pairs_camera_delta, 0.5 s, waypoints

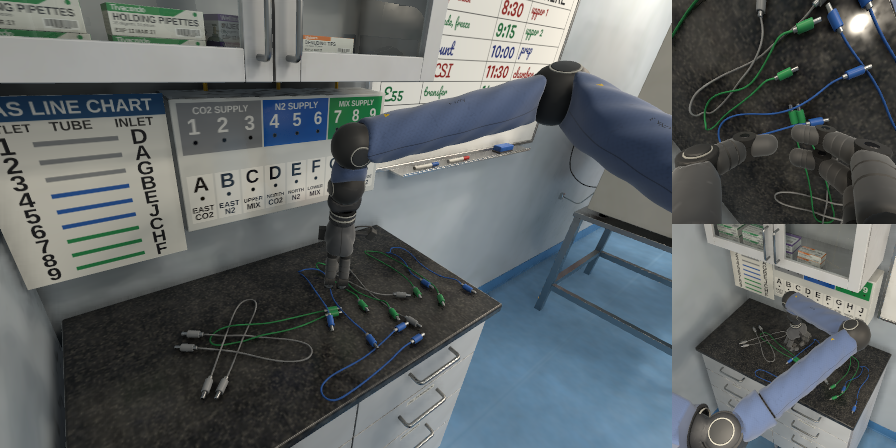R -5 135 878, -10 81 57, 1 58 -82, 14, tips 0 -19 159, 15 17 160, -15 17 160. Base. Camera 644, 7 -88 -47

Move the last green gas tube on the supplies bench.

position x=-84 y=+46 z=-105 rotation rx=-7.7 ry=+8.3 rz=+3.0 grip=+1 thumb thumb_x=+0 thumb_y=-1 thumb_z=+0 index index_x=+0 index_y=+0 index_z=+0 middle middle_x=+0 middle_y=+0 middle_z=+0 | base forward=+0 left=+0 turn_left=+0.0
